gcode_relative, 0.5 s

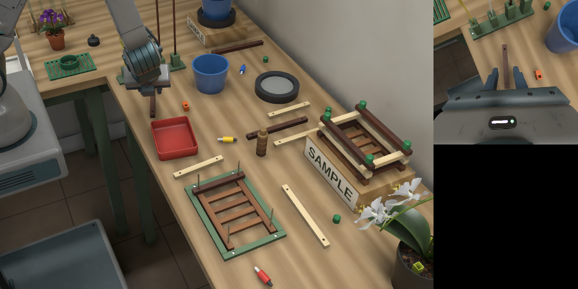R 440 41 65, 22 51 -83, 93 -37 2, 33. Base. Camera 129 -933 828, 34 64 -69, 89 -46 1

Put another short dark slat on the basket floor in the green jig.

G91 G1 X0.3 Y4.0 Z-19.6
